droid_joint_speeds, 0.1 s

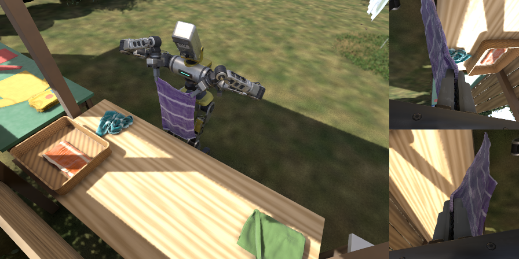R joints 120 32 -69 111 111 -97 -7, 347 -49 1223, 32 25 -91, -94 -2 -34, 3. L joints 146 75 -103 116 133 -81 -45, 342 215 1223, 29 -57 -77, 94 2 34, 3. Torso joints 404. Base. Camera 1099 672 1936, -57 -32 -75, -55 84 6

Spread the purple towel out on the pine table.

[-0.27, 0.08, -0.12, 0.25, -0.18, 0.18, 0.09, 0.96, -0.26, 0.17, -0.09, 0.22, -0.17, 0.19, -0.09, 0.96, 0.000, 0.000, 0.000, 0.00]
